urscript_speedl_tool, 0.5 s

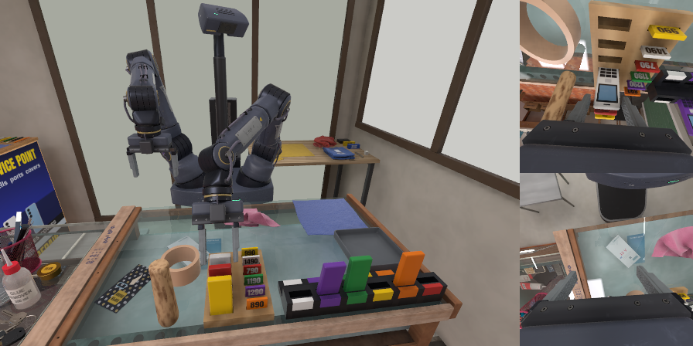R -320 304 690, 0 100 0, 100 0 8, 110. L -81 381 408, 8 82 -57, 99 0 14, 57. Base. Camera 1405, 1 40 92, 100 -2 0

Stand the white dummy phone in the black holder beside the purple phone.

speedl(in_tool([0.000, 0.000, 0.000, 0.00, 0.00, 0.00]), a=5) # right
rq_move(0) # right
speedl(in_tool([0.000, 0.002, 0.010, 0.00, 0.00, 0.00]), a=5) # left
rq_move(122) # left
set_base([0.000, 0.000, 0.000])
